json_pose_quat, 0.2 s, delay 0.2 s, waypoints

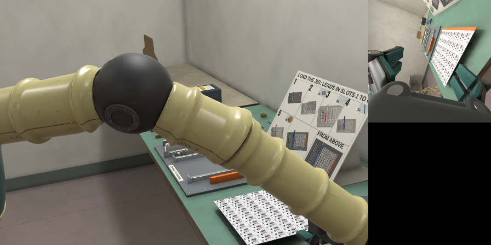R 839 -419 138, 2 97 -23, -1 -23 -97, 112. Base. Camera 356 -1127 642, 28 90 -33, 95 -32 -7
{"arm": {"position": [0.839, -0.419, 0.138], "rotation": [0.621, -0.784, 0.010, -0.006], "gripper": 0.112}, "base": [0.000, 0.000, 0.000]}

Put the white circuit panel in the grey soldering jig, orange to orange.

{"arm": {"position": [0.839, -0.419, 0.098], "rotation": [0.621, -0.784, 0.010, -0.005], "gripper": 0.061}, "base": [-0.001, 0.000, 0.000]}
